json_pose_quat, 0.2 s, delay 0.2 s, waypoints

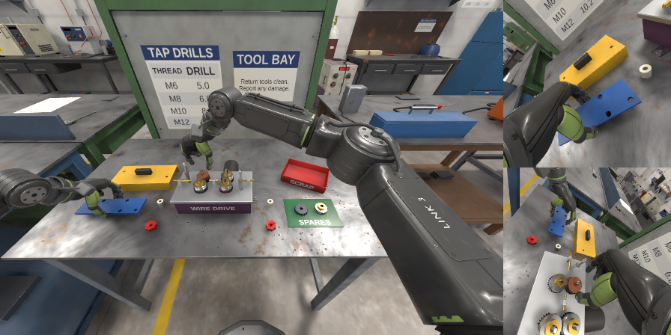R 521 165 985, 1 0 -100, 34 94 0, 29, tips 15 16 125, 15 77 125, 7 44 74, -10 40 66, -21 39 59. L 448 456 870, 1 -1 -100, -100 -2 -1, 52, tips 14 -13 124, 24 -80 125, 6 -80 126, -10 -43 56, -22 -41 51. Base. Head 0 40. Camera 107 4 1318, 76 0 -64, 0 -100 0
{"right": {"position": [0.521, 0.165, 0.985], "rotation": [0.003, 0.173, 0.985, 0.001], "gripper": 0.029, "thumb": [0.015, 0.016, 0.125], "index": [0.015, 0.077, 0.125], "middle": [0.007, 0.044, 0.074], "ring": [-0.010, 0.040, 0.066], "little": [-0.021, 0.039, 0.059]}, "left": {"position": [0.448, 0.456, 0.870], "rotation": [0.000, -0.713, 0.701, -0.005], "gripper": 0.052, "thumb": [0.014, -0.013, 0.124], "index": [0.024, -0.080, 0.125], "middle": [0.006, -0.080, 0.126], "ring": [-0.010, -0.043, 0.056], "little": [-0.022, -0.041, 0.051]}, "base": [0.000, 0.000, 0.000], "head": [0.000, 0.698]}

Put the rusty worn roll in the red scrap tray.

{"right": {"position": [0.521, 0.164, 0.949], "gripper": 0.020, "thumb": [0.015, 0.023, 0.125], "index": [0.015, 0.072, 0.125], "middle": [0.006, 0.044, 0.074], "little": [-0.021, 0.040, 0.059]}, "left": {"position": [0.449, 0.456, 0.871], "gripper": 0.038, "thumb": [0.016, -0.043, 0.117], "index": [0.023, -0.065, 0.123], "middle": [0.006, -0.063, 0.122], "ring": [-0.010, -0.043, 0.055]}, "base": [0.000, 0.000, -0.001], "head": [0.006, 0.695]}
